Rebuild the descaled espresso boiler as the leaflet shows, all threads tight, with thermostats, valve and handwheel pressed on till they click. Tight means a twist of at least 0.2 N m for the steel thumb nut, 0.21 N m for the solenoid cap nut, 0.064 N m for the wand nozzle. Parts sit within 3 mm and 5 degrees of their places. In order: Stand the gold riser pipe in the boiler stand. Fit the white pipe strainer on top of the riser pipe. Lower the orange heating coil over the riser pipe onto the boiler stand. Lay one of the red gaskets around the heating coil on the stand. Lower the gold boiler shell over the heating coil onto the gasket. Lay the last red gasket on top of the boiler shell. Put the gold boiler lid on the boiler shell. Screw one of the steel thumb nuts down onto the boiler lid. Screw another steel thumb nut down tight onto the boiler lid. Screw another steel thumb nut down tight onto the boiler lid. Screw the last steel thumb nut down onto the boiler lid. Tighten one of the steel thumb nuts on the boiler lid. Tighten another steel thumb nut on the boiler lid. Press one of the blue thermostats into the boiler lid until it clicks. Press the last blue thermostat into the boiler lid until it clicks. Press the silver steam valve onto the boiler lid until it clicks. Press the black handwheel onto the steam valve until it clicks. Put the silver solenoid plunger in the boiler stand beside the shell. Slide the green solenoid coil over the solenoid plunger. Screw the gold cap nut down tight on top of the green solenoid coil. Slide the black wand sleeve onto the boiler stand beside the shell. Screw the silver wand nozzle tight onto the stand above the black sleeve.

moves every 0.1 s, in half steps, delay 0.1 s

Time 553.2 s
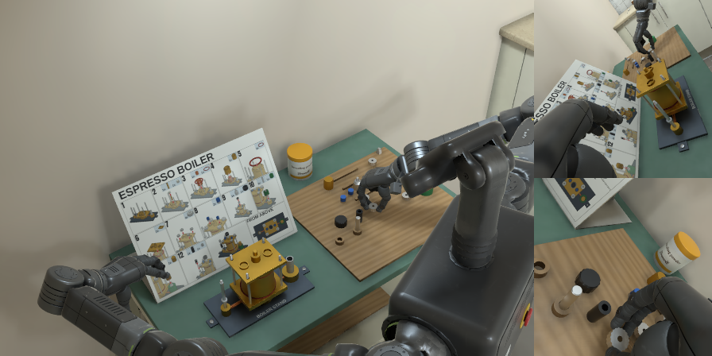C541 R556805564499600500414500551018t515529624i523562626m506562625r490541557l478541552e645719539 L423767464519596521439528426096t515512623i521394624m504394625r487393622l472396602e460732397

R469430469500494500500
R446440449500490500500
R430458433500486500500
R420470422500484500500
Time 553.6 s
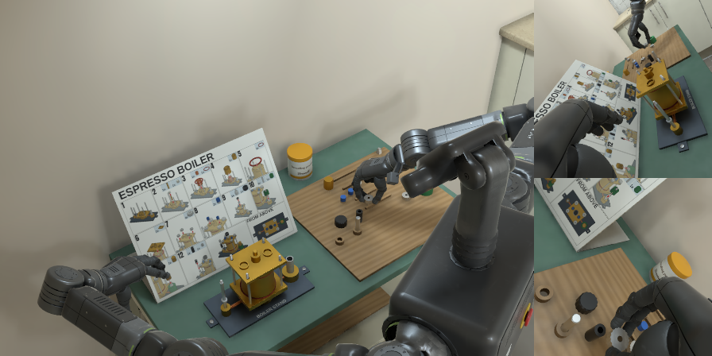C541 R550794558499600500412499548018t515529624i523562626m506562625r490543556l478542551e646718539 L423767464519596521439528426096t515512623i521394624m504394625r487393622l472396602e460732397

R419470424500486500500
R421470425500486500500e421496538
R423472424500486500500e416490535
R423470424500484500500
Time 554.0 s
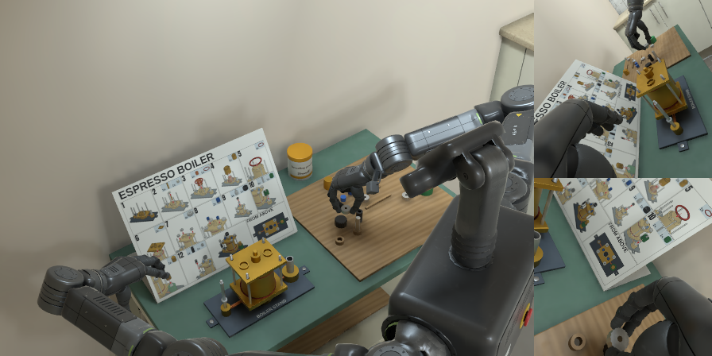C541 R534788543500600500408500539018t515529624i523562626m506562625r490543556l478542551e632719546 L423767464519596521439528426096t515512623i521394624m504394625r487393622l472396602e460732397

R422472423500484500500
R422470423500486500500
R423472424500486500500
R423470424499486502500e393484506
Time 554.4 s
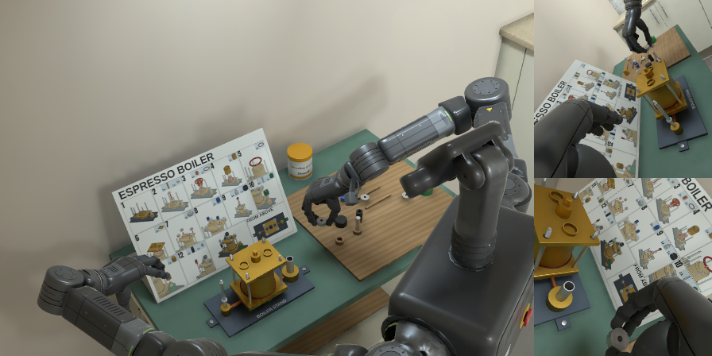C541 R517782528500600500404500528018t515529624i523562626m506562625r490543556l478542551e612717552 L423767464519596521439528426096t515512623i521394624m504394625r487393622l472396602e459733397

R422470423501486503500
R422470423502486501500
R421470425500484500500
R422470426499484502500e395482475
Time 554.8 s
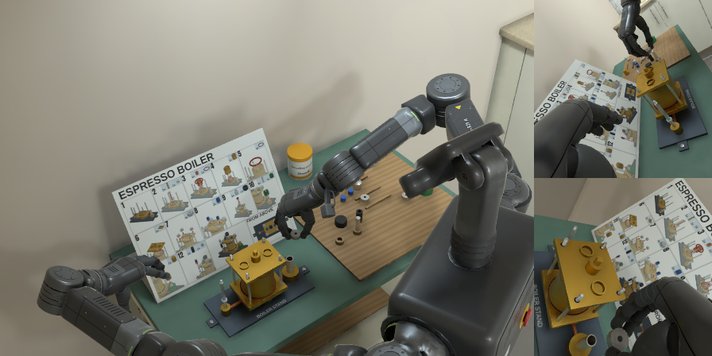C541 R501777512499600500402499519018t515529624i523562626m506562625r490543556l478542551e590714552 L423767464519596521439528426096t515512623i521394624m504394625r487393622l472396602e459733397

R422470423499484502500
R423470424499486502500
R427478426500486500500
R440496440502488501500
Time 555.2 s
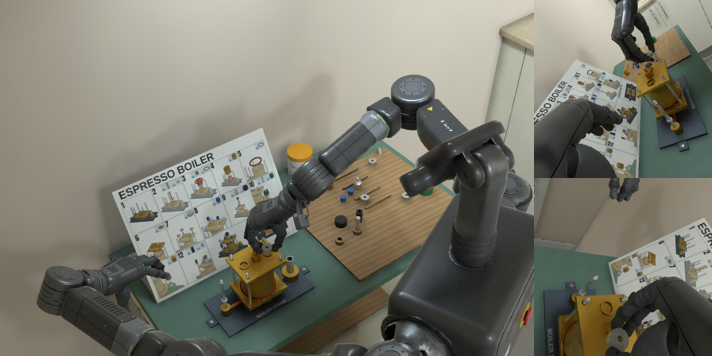C541 R485771497500600500400500508018t515529624i523562626m506562625r490543556l478542551e569711546 L423767464519596521439528426096t515512623i521394624m504394625r487393622l472396602e460732397

R457518457499492502500e445510471
R480526479499496502500
R496522495
R503514502
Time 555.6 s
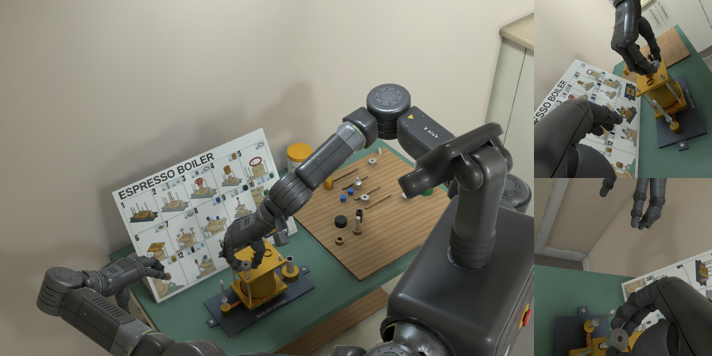C541 R474774487500600500400500501018t515529624i523562626m506562625r490543556l478542551e557712541 L422768464519596521439528426096t515512623i521394624m504394625r487393622l472396602e460733397

R504512500
R503506499
hold
hold
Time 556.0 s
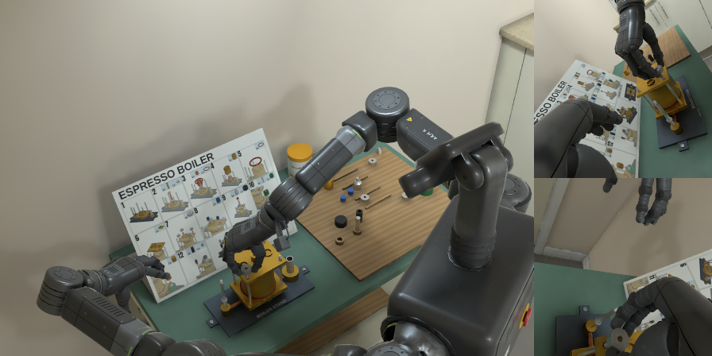C541 R475776488499600500400499501018t515529624i523562626m506562625r490543556l478542551e557714541 L423767464519596521439528426096t515512623i521394624m504394625r487393622l472396602e459733397

hold
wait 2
R503498502
R505498503
hold
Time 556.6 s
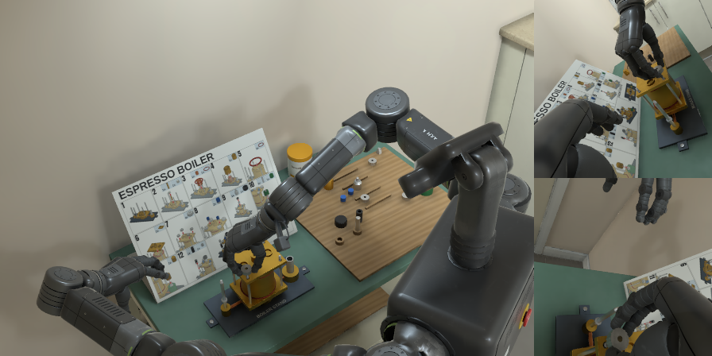C541 R475776488499600500400499501018t515529624i523562626m506562625r490543556l478542551e557714541 L422767464519596521439528426096t515512623i521394624m504394625r487393622l472396602e459733397

R503498499
hold
hold
R501500498499500502500
R501504498496500502500
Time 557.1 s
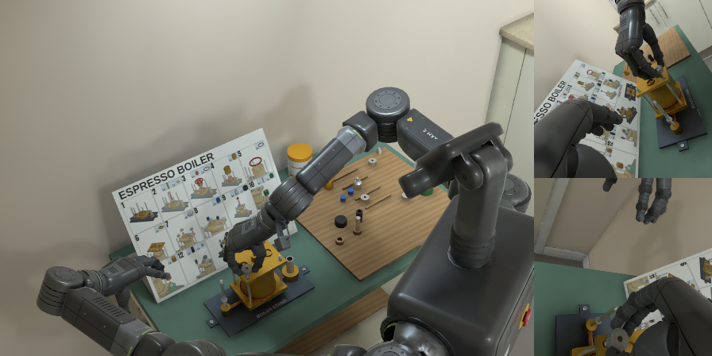C541 R475777488499600500400499501018t515529624i523562626m506562625r490543556l478542551e558714541 L422767464519596521439528426096t515512623i521394624m504394625r487393622l472396602e459733397

R501508498
R502510501i500494498m500496499
R502514501
R503514499
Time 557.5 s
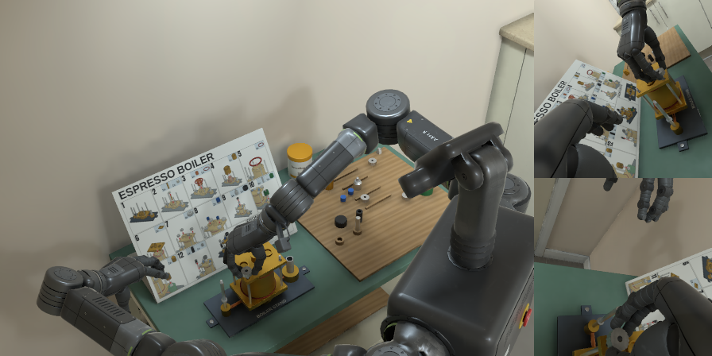C541 R475779488498600498400498501018t515529624i524562625m506562625r490543556l478542551e558716541 L423767464519596521439528426096t515512623i521394624m504394625r487393622l472396602e459733397

R503508499
hold
hold
R501500498500508500500t502514496i498493497m499494497
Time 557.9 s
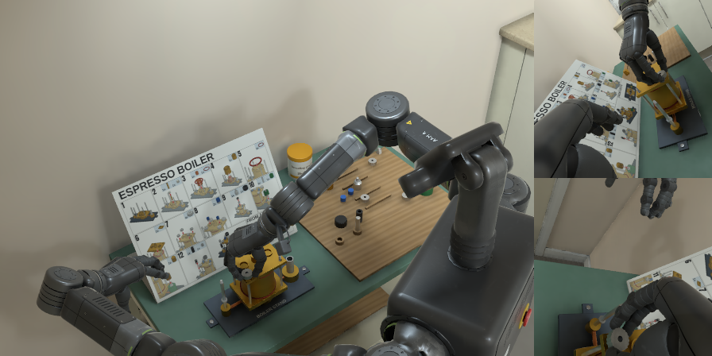C541 R475780488498600498400498501018t515529624i525561625m507562625r490543556l478542551e558717541 L423767464519596521439528426096t515512623i521394624m504394625r487393622l472396602e459733397

R501500498500522500500t502516495i498492497m499493497
R503500499500558500500t502517495i498491497m499492497e468506479
R501500498500594500500
R500500500500616500500e420514438
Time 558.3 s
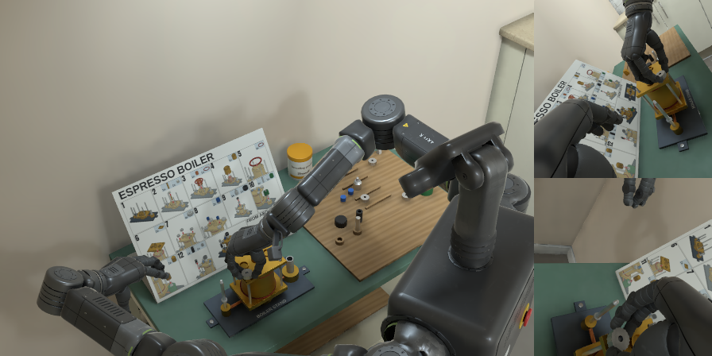C541 R475781488498600498404498529017t515530624i524561625m505561625r490543556l478542551e555718539 L423767464519596521439528426096t515512623i521394624m504394625r487393622l472396602e459733397

R500500500500622500500
R500498500503624499500
R502500501501624498500e423506413
R502500501501626498500e430464409
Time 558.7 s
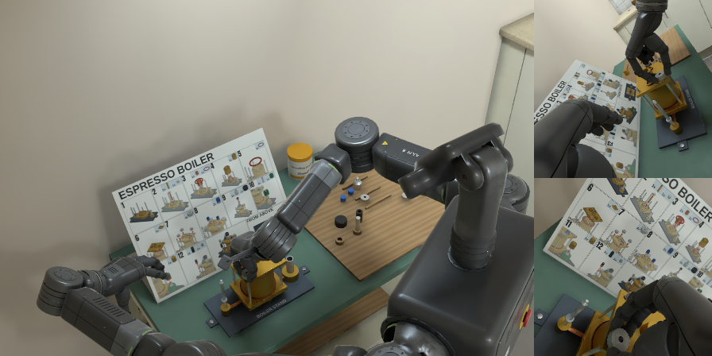C541 R474781488497600501460498591016t515530624i524561625m505561625r490543556l478542551e540722526 L423767464519596521439528426096t515512623i521394624m504394625r487393622l472396602e459733397

R502498501501624498500e441468414
R502498501501624498500e453498420
R503500502501618498500e464502429
R503498502500582500500
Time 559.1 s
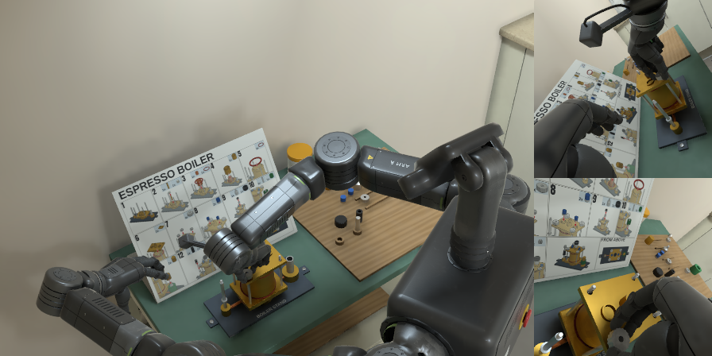C541 R474781488499600503544498590016t515530624i524561625m505561625r490543556l478542551e527719509 L422767464519596521439528426096t515512623i521394624m504394625r487393622l472396602e459733397

R502498501500536500500e489494475
hold
hold
hold
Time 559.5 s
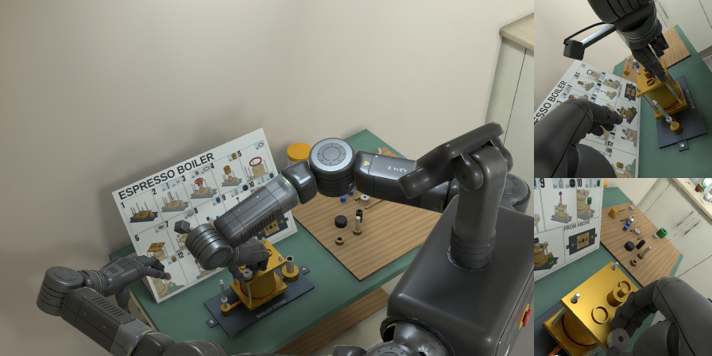C541 R474781488500600503565498576016t515530624i524561625m505561625r490543556l478542551e525718503 L423767464519596521439528426096t515512623i521394624m504394625r487393622l472396602e460733397

hold
Rt503513497i498493498m500494498
R503500499500496500500t501505499i499497499m500498499
R503500499500484500500t500499500i500501500m500501500
R503498499500466500500t500499500m500501500e507502516
R503498499500432500500t499498500i500501500m500502500e515500534
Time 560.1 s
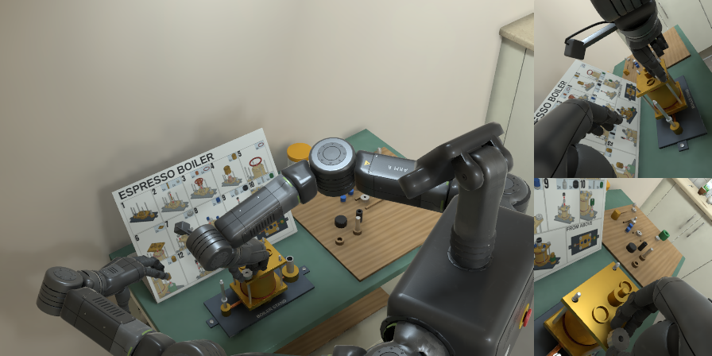C541 R474781488500600503562497579018t515529624i524562625m505562625r490543556l478542551e525717503 L422767464519596521439528426096t515512623i521394624m504394625r487393622l472396602e460733397

R503498499501400498500t500497500i500502500m500502500e526494552
R504494498501384498500i500503500m500503500
R504494498501378498500i500502500
R504496500501380498500i500502500m500502500r500500501l500500501
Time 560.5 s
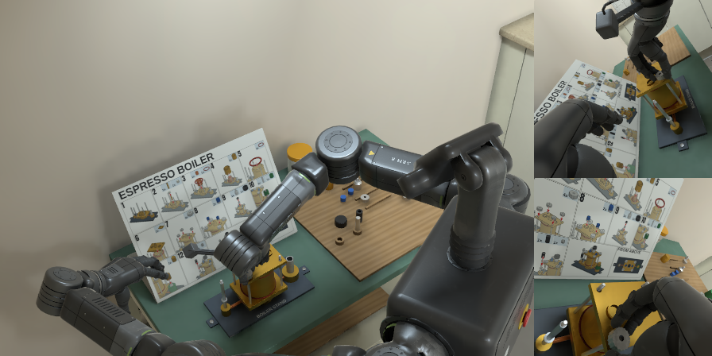C541 R474780488499600503503497600024t515526624i524565625m505565625r490543556l478542551e530716513 L422767464519596521439528426096t515512623i521394624m504394625r487393622l472396602e460733397

R504496500500380500500m501501500r500500503l500498503e564472578
R506498501500380500500m501501500r500499503l501497504
R506498501500380500500i500501500r500498506l500499503e583478577
R503498502498382499500r500499504l500500502
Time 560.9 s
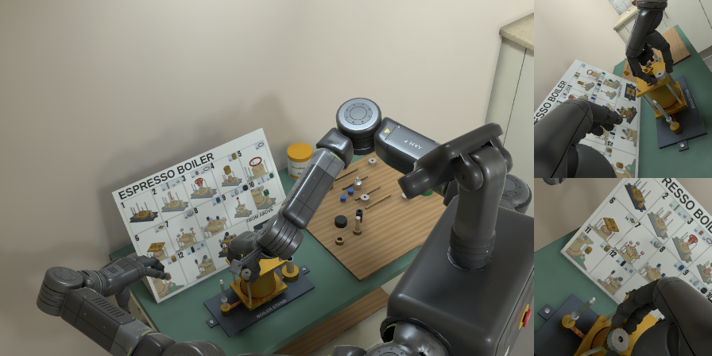C541 R475780488498600503427496568026t515526624i524566625m506567625r490542558l478540554e542710529 L422767464519596521439528426096t515512623i521394624m504394625r487393622l472396602e459733397

R503496502498386499500r500500504l500500502e573486553
R502498504497404501500r500500502
R501496503497428501500r500500502l501500502e531482518
R501498503497440501500r500500502
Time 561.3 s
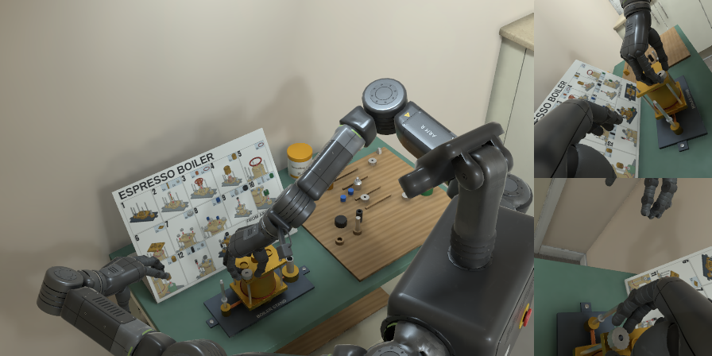C541 R475780488497600501400497495027t515526624i524567625m506567625r490541563l478540556e556707539 L423767464519596521439528426096t515512623i521394624m504394625r487393622l472396602e459733397

R499496502499444502500r500500502l500500502e505480499 Le501496503
R499498502499444502500r500499501
R500498500500446500500r500499501e501530505
R502500501500446500500l501500501e506572513
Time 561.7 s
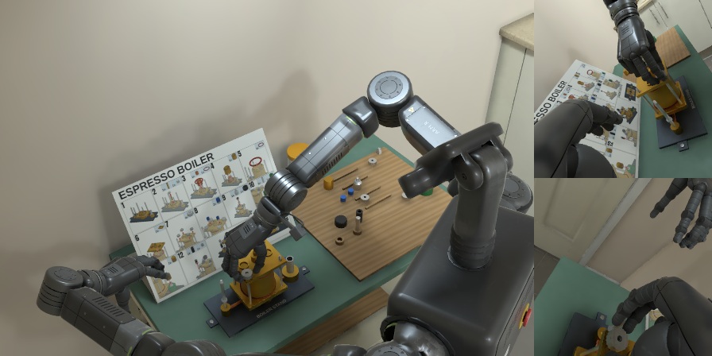C541 R475780488497600499410497456027t515526624i524567625m506567625r490541566l478540558e558703540 L422767464519596521439528426096t515512623i521394624m504394625r487393622l472396602e459732397

R502498501500446500500l501499501
R503498502499440502500
R502496501499426502500
R503498499500414500500
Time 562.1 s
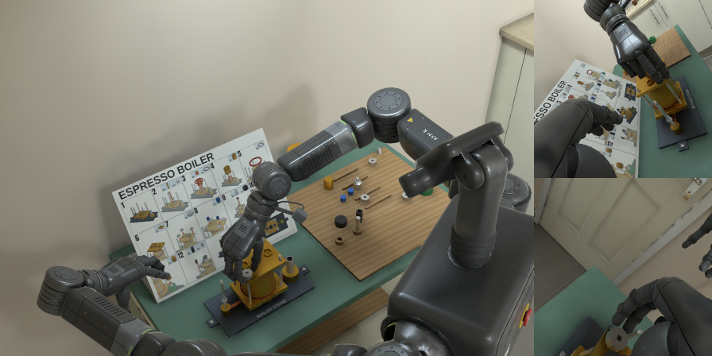C541 R475780488498600497434497425027t515526624i524567625m506567625r490540566l479539559e558716541 L423767464519596521439528426096t515512623i521394624m504394625r487393622l472396602e460732397

R499500497500400500500
R498498499502390501500e413522427
R501498498502380501500
R501498498502378501500
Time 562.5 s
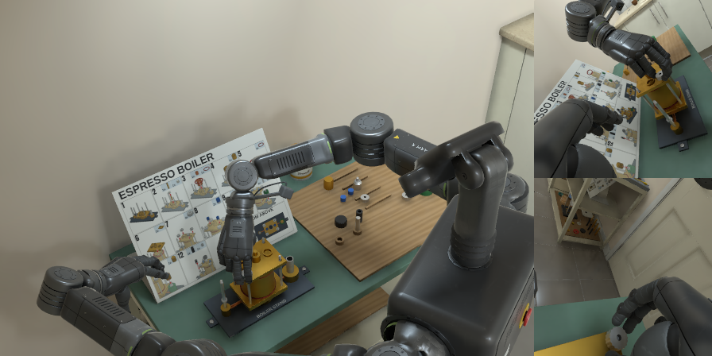C541 R475780488500600496496496400027t515526624i524567625m506567625r490540566l479539560e546725532 L422767464519596521439528426096t515512623i521394624m504394625r487393622l472396602e459732397

R502498497500408500500e423492405
R503496499500454500500
hold
hold
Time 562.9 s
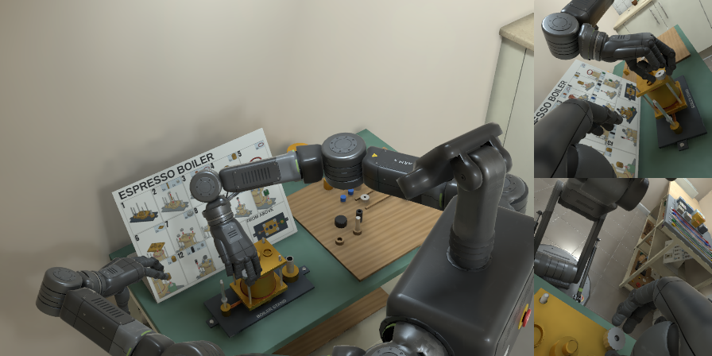C541 R474780488502600496556495417027t515526624i524567625m506567625r490540566l479539560e532724516 L422767463519596521439528426096t515512623i521394624m504394625r487393622l472396602e459733396

hold
hold
hold
R501500498
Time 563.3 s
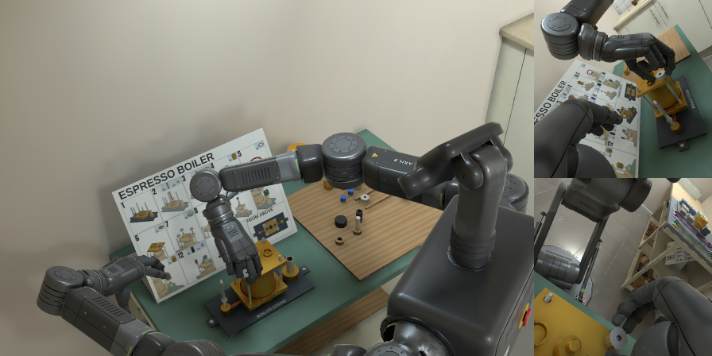C541 R474780488502600496556496417027t515526624i524567625m506567625r490540566l479539560e532724515 L422767464519596521439528426096t515512623i521394624m504394625r487393622l472396602e459733396

hold
hold
hold
Rt500503500i500497500m500496500
Rt500505500i500495500m500495500
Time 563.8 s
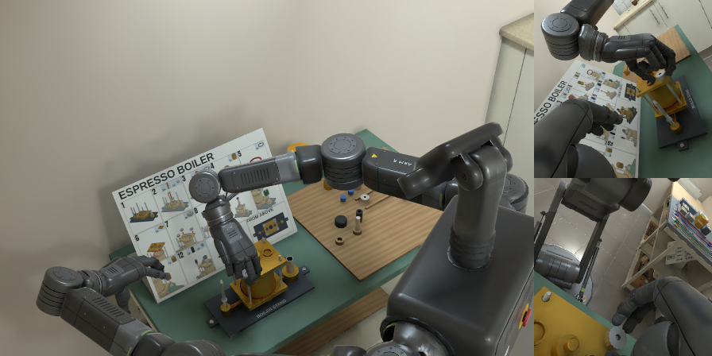C541 R474780488502600497556496417027t515526624i524567625m506567625r490540566l479539560e531724515 L422767464519596521439528426096t515512623i521394624m504394625r487393622l472396602e459733396

R504498500500502500500m500495500
R504498500500504500500t500501500i500495500m500495500
R504498500500510500500i499499500m500499500
R503498502500522500500t500507498i499497499m500497498r500500499l500500499
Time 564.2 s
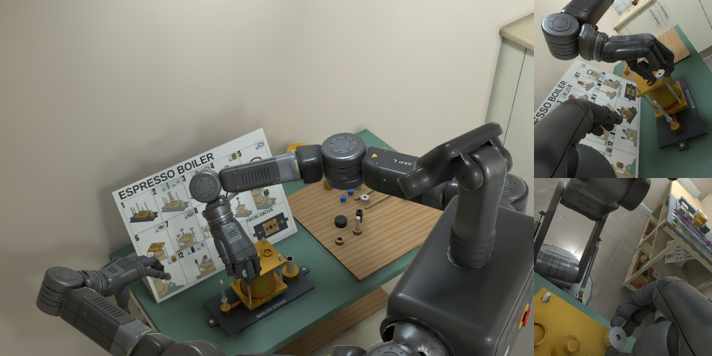C541 R474780488502600497555496416020t515528625i524563626m506562626r490540566l479539560e532724516 L422767464519596521439528426096t515512623i521394624m504394625r487393622l472396602e459733396

R503498502500556500500t501515496i499495498m500495497r500500497l500500498
R503498502502592501500t502518494i499492497m500492496l501500497e569502585
R505496503500610500500t502517495r500500497
R506496501499614502500i498491497r500500497l501501497e592486585
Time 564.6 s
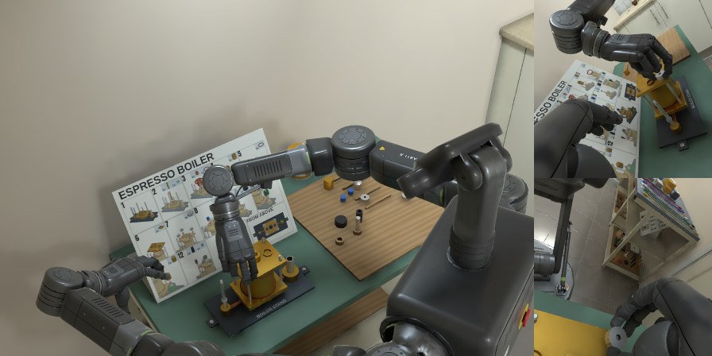C541 R474780488501600497521497402017t514530624i524563625m506562625r490540564l479539558e540725526 L422767464519596521439528426096t515512623i521394624m504394625r487393622l472396602e459733397

R505496499499604502500t503516496m499492497
R505496499499596502500r500500497l500500498e559452545
R504496498499586502500t504516495r500500497l500500498
R504496498499570502500
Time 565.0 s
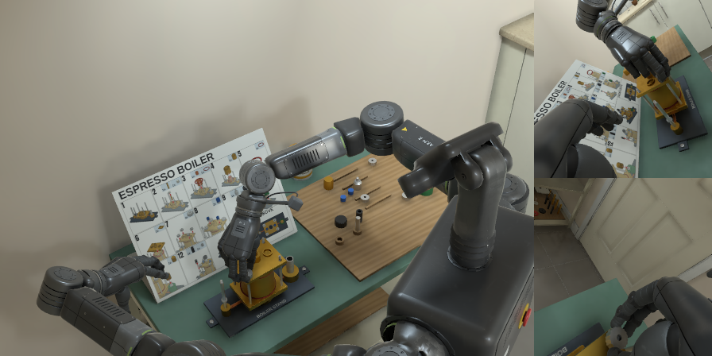C541 R475780488499600498449497414017t513531624i524562625m506562625r491540561l479540555e556720540 L423767464519596521439528426096t515512623i521394624m504394625r487393622l472396602e459733396

R504496498500560500500t505516495r499501497l500501498e507436499
R504498498500556500500
R504498498500556500500e497462494
R505498496500558500500r500501499l500501499e498504499
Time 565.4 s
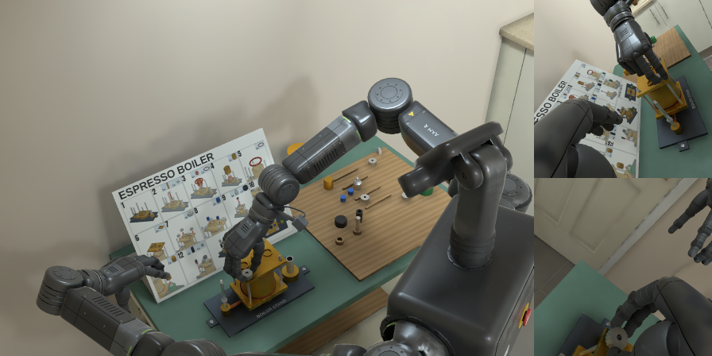C541 R475780488497600498416497446017t514531624i524562625m505562625r490540557l479540552e559707541 L422767464519596521439528426096t515512623i521394624m504394625r487393622l472396602e459732397

R502498497501560498500e498540503
R502498497502560501500e493558501
R502498497502572501500r500502499
R502496497502592501500
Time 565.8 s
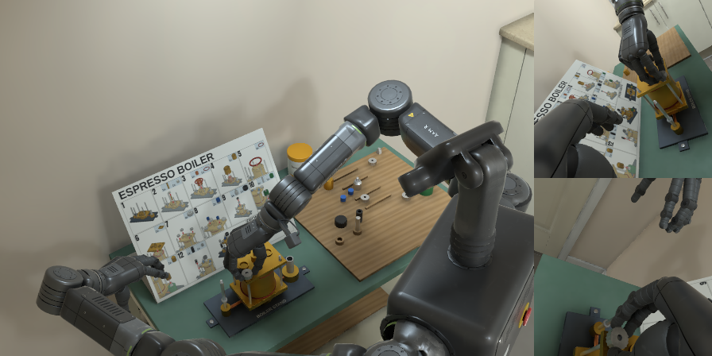C541 R475780488497600499401497484016t513531624i524562625m505562625r490541557l478541551e559712542 L423767464519596521439528426096t515512623i521394624m504394625r487393622l472396602e460732397

R500498496503606499500
R499498497502612501500
R499496497500616500500e414514428
R498496496501614498500e416508420
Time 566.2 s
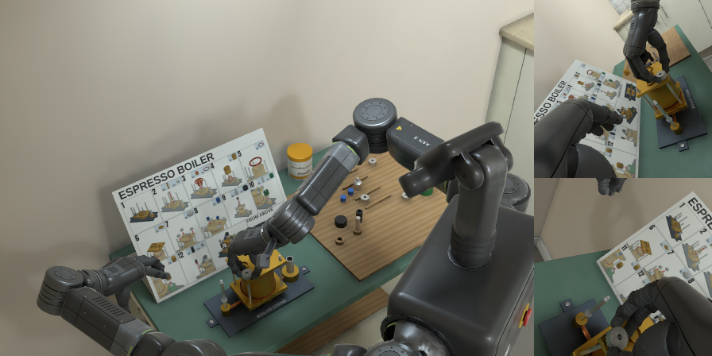C541 R475780488497600501414497552016t514531624i524563625m505562625r490543556l478541551e549718534 L423767464519596521439528426096t515512623i521394624m504394625r487393622l472396602e459732397

R498496496504616498500e420512413
R499498497504614498500e430494412
R498498499503614499500e438472412
R498496499503616499500
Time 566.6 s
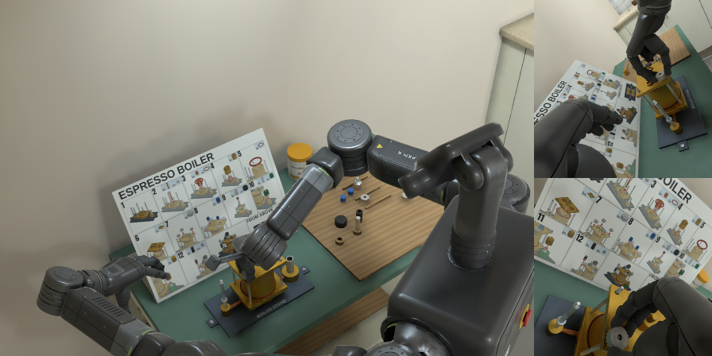C541 R475781488499600502478497597016t514531624i524562625m505562625r490543556l478541551e534719519 L423767464519596521439528426096t515512623i521394624m504394625r487393622l472396602e459733397

R498496499501616498500t506516495e458508423
R500498500499614497500e465494427
R500496500500590500500e474482441
R500496500500548500500
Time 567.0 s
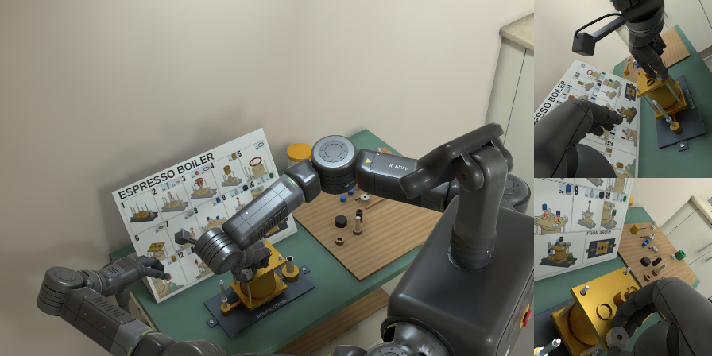C541 R475781488502600502556497583016t514531624i524562625m505562625r490543556l478541551e525717503 L423767464519596521439528426096t515512623i521394624m504394625r487393622l472396602e459733397

hold
hold
hold
Rt504511497i499493498m501493497
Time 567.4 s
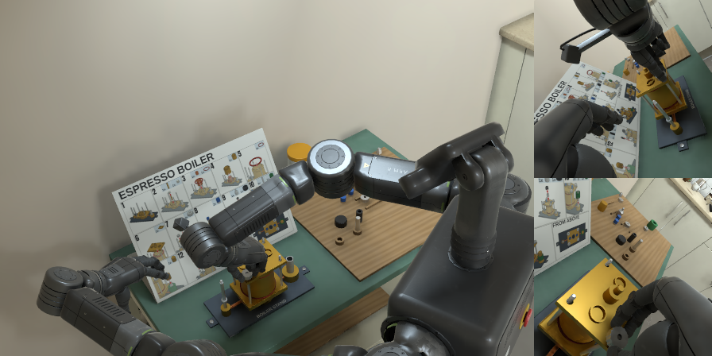C541 R474780488502600502572497570016t515532624i524563625m505562625r490543556l478541551e523716500 L423767464519596521439528426096t515512623i521394624m504394625r487393622l472396602e460732397

R502496501500496500500t501504499i500498499m500498499
R502496501500484500500t500499500i500501500m500501500
R502498501501466498500t500499500i500501500e507510516
R502498501501430498500t500498500i500502500m500501500e516518537
R503498499500396500500t500498500i500502500m500502500
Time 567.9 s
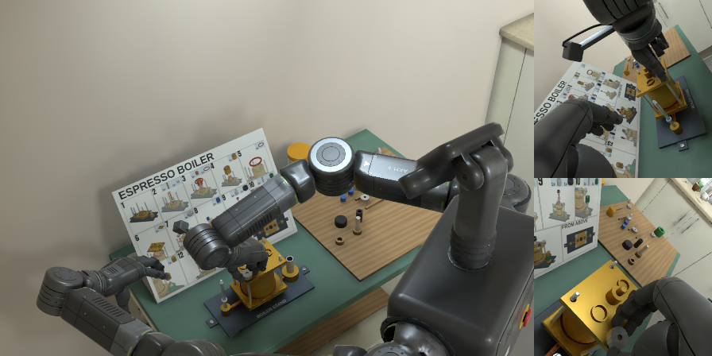C541 R474780488502600503563497577020t514530624i524564625m505564626r490543556l478541551e524716502 L422767464519596521439528426096t515512623i521394624m504394625r487393622l472396602e460732397

R504494500499380502500t500498500i500503500
R507494499500378500500i500501500m500502500e540460567
R507498499500378500500r500500501l500500501
R505498499500376500500t500499500r500498502
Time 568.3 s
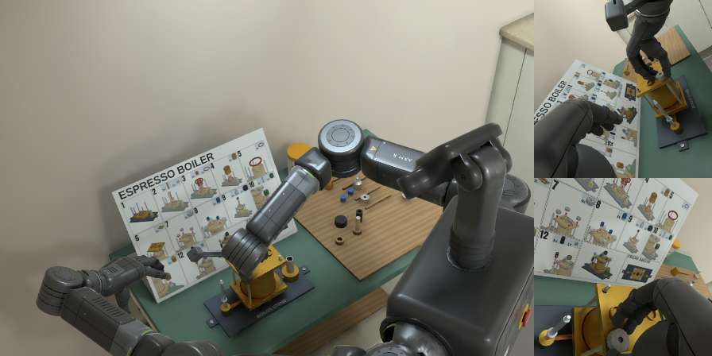C541 R474780488500600503490497599024t514528624i524567625m505567626r490543556l478541551e531713515 L422767464519596521439528426096t515512623i521394624m504394625r487393622l472396602e459733396

R504498500500376500500r500498502l500499501
R504498500500376500500r500499504l500500503e580482578
R506498501500380500500i499501500m501500499r500499503l501498505
R505498503499384502500t501499500l500499503e576490557
